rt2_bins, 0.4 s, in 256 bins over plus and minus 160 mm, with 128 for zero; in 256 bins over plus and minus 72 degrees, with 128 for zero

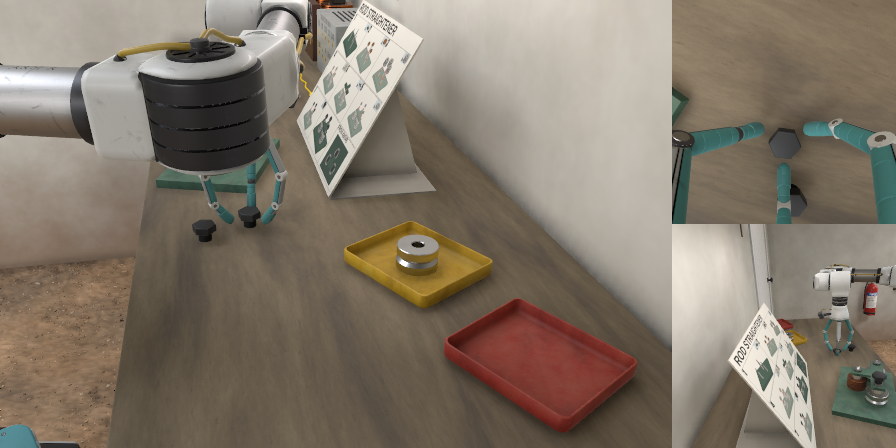R 498 -205 23, 0 0 -100, -60 -80 0, 50, tips 0 -32 200, 27 16 200, -27 16 199. Base. Camera 72 -1002 465, 53 71 -46, 80 -60 0

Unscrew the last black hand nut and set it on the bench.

0 131 137 149 128 128 88 182 128 128 128 128 128 128 128 128 128 128 128 128
